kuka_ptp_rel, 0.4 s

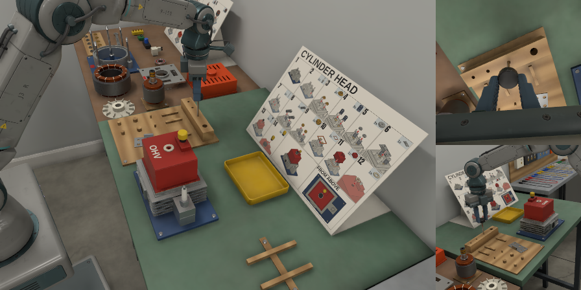R joints -5 35 6 77 -4 68 41, 642 92 924, 1 0 -100, -50 -87 0, 28. Torso joints 399. Base. Camera 188 -606 1454, 46 59 -66, 81 -58 5

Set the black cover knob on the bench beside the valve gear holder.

PTP_REL {A1 -0.03, A2 0.46, A3 -0.07, A4 0.85, A5 -0.03, A6 -1.31, A7 0.04}
GRIP(14.6)
